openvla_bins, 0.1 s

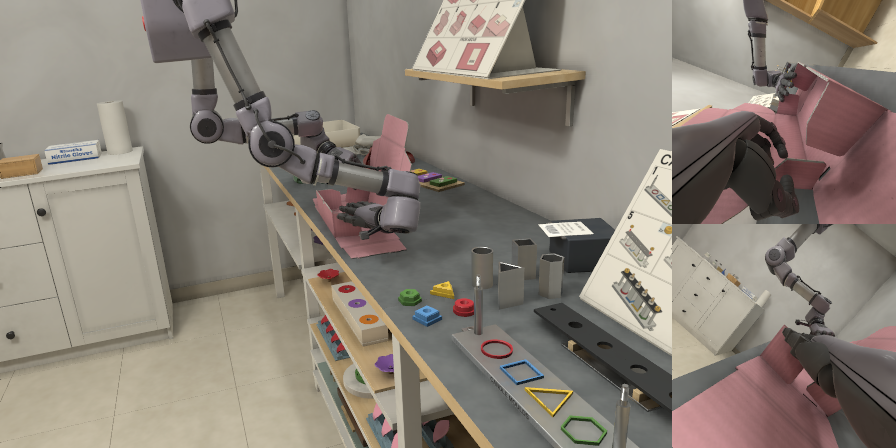R 67 40 1433, -11 66 74, -41 -71 57, 30, tips 56 104 74, 30 145 95, 5 153 102, -20 144 97, -44 123 85. L 63 -105 1667, 64 75 15, -22 -2 98, 12, tips 15 -26 109, 22 -62 110, 5 -44 74, -11 -40 66, -27 -38 59. Base. Camera 1318, -8 -94 -33

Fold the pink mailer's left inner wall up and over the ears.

128 128 128 128 128 128 75 128 128 128 128 128 128 128 128 128 128 128 128 128 128 128 128 128 128 128 128 128 18 128 127 128 128 129 128 128 128 128 128 128 128 128 128 128 128 128 128
